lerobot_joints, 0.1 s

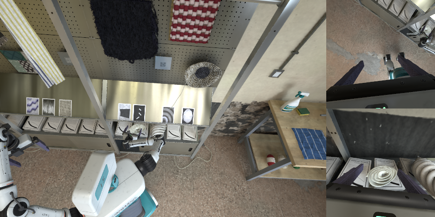R joints 34 46 -74 96 -10 -88 -64, 514 -403 654, 59 -63 -50, -75 -66 -6, 128. L joints 162 18 -143 58 -28 115 -159, 406 241 1254, 0 0 -100, 0 -100 0, 128. Torso joints 265. Camera -210 -71 2170, 40 -39 -83, -62 -78 6
{"right_j1.pos": 33.6, "right_j2.pos": 45.8, "right_j3.pos": -73.6, "right_j4.pos": 96.3, "right_j5.pos": -10.3, "right_j6.pos": -87.7, "right_j7.pos": -63.9, "right_grip.pos": 100, "left_j1.pos": 162.4, "left_j2.pos": 18.1, "left_j3.pos": -143.1, "left_j4.pos": 58.1, "left_j5.pos": -27.5, "left_j6.pos": 115.1, "left_j7.pos": -159.2, "left_grip.pos": 100, "t1.pos": 264.8}

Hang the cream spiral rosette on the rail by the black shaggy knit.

{"right_j1.pos": 34.3, "right_j2.pos": 41.9, "right_j3.pos": -70.5, "right_j4.pos": 89.7, "right_j5.pos": -8.0, "right_j6.pos": -90.9, "right_j7.pos": -61.2, "right_grip.pos": 100, "left_j1.pos": 162.4, "left_j2.pos": 18.1, "left_j3.pos": -143.1, "left_j4.pos": 58.1, "left_j5.pos": -27.5, "left_j6.pos": 115.1, "left_j7.pos": -159.2, "left_grip.pos": 100, "t1.pos": 264.8}
